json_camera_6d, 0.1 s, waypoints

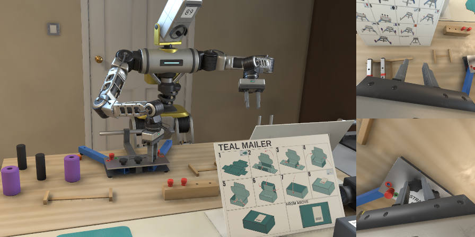R -105 160 1584, -4 96 28, -38 24 -89, 30. L 329 -57 1703, 0 94 -33, -100 -2 -5, 36. Base. Camera 670, 4 -96 -28
{"right": {"position": [-0.105, 0.160, 1.584], "rotation": [0.923, 0.146, -0.355, -0.382, 0.244, -0.892], "gripper": 0.030}, "left": {"position": [0.329, -0.057, 1.703], "rotation": [0.055, -0.331, -0.942, -0.998, -0.017, -0.053], "gripper": 0.036}, "base": [0.000, 0.000, 0.000]}

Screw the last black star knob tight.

{"right": {"position": [-0.104, 0.161, 1.584], "rotation": [0.636, 0.238, -0.734, -0.771, 0.150, -0.619], "gripper": 0.025}, "left": {"position": [0.329, -0.057, 1.702], "rotation": [0.050, -0.327, -0.944, -0.999, -0.018, -0.046], "gripper": 0.036}, "base": [0.000, 0.000, 0.001]}
